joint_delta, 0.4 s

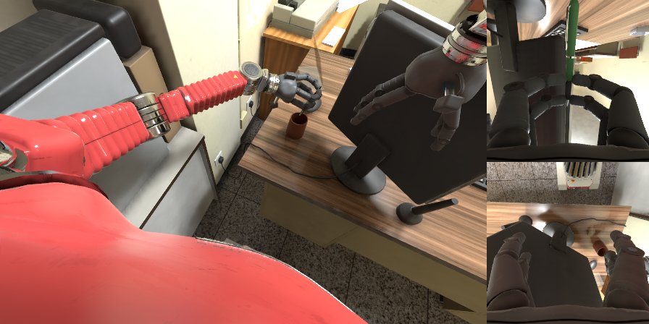R joints 91 36 -82 108 93 -98 -18, 453 -128 366, 0 0 -100, 0 100 0, 126, tips 18 -74 147, 18 74 147, -18 74 147, -18 -74 147. L joints 47 25 -54 62 -55 37 7, 669 38 204, 42 -87 -26, 90 43 0, 6, tips 18 12 129, 18 -10 130, -18 -10 130, -18 10 130. Torso joints 581. Camera 76 28 690, 46 21 -86, 42 -91 0

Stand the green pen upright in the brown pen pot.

L495493505487503505486497t500499500i500502499m500502499r500498499
